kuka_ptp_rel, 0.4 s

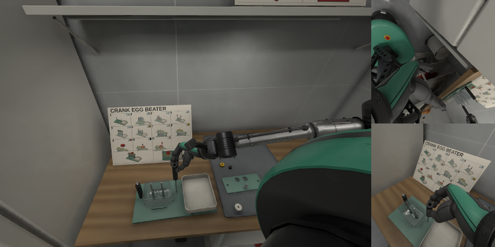R joints -6 90 -23 134 31 -29 93, 384 -218 1050, 9 48 -87, 99 -15 2, 10, tips 14 33 124, 24 60 126, 6 57 124, -10 43 56, -22 42 51. L joints -24 19 12 78 96 -72 61, 275 231 834, 37 -91 18, -12 15 98, 96, tips 15 12 123, 21 -106 124, 4 -106 125, -13 -107 122, -28 -104 102. Torso joints 427. Base. Head -34 36. Camera 74 -49 1502, 67 -45 -59, -56 -83 0

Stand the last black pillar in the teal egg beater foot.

R: PTP_REL {A1 -0.95, A2 -5.29, A3 -0.60, A4 -2.26, A5 -0.81, A6 -1.96, A7 -2.02}
R: GRIP(0.0)
